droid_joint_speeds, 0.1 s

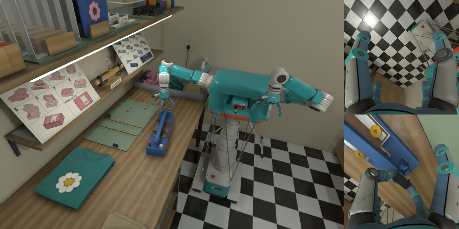R joints -40 94 54 119 -78 97 13, 276 -510 978, 0 -1 -100, -99 -15 1, 27, tips 0 -19 121, 75 0 122, 0 21 122, -75 0 122. L joints 107 47 -53 94 -66 115 -11, 398 131 1164, 1 0 -100, 0 -100 0, 126, tips 0 73 123, 73 0 123, 0 -73 123, -73 0 123. Torso joints 382. Base. Camera 1425 -92 1773, -78 -24 -58, -32 95 4

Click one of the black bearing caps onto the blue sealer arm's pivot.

[-0.09, -0.14, -0.14, 0.11, -0.21, -0.08, -0.05, 0.90, 0.000, 0.000, 0.000, 0.000, 0.000, 0.000, 0.000, 0.000, 0.000, 0.000, 0.000, 0.000, 0.01, 0.00, 0.00, 0.01, 0.01, 0.00, 0.02, 0.00, 0.000, 0.000, 0.000, 0.000, 0.000, 0.000, 0.000, 0.000, 0.000, 0.000, 0.000, 0.000, 0.000, 0.000, 0.000, 0.00]
